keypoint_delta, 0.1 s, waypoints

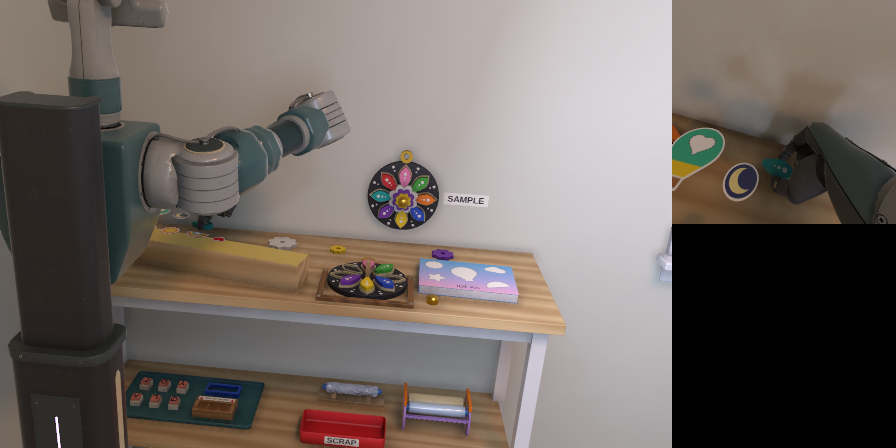R -296 602 1611, -34 94 7, 24 2 97, 12, tips 14 26 125, 16 63 126, 7 44 66, -9 40 58, -21 40 53. Base. Camera 639, 2 34 94, 100 -5 0

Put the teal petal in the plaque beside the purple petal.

R525468474502501529503500503t501508498i501491498m500501498r500500500l500500500
